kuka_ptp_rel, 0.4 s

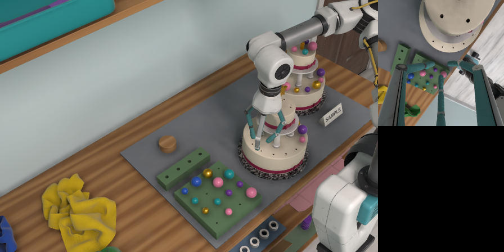R joints 125 40 -104 120 -68 81 78, 373 -60 202, 3 5 -100, -100 2 -3, 40, tips 0 -26 200, 23 13 200, -23 13 199. Torso joints 313. Camera -177 645 1158, 56 -44 -71, -65 -76 -4

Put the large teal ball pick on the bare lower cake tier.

PTP_REL {A1 -5.99, A2 -9.54, A3 -2.53, A4 -6.77, A5 -5.22, A6 -5.28, A7 0.87}
GRIP(40.7)
SET_thumb({thumb_x 0.0, thumb_y -1.4, thumb_z 0.1})
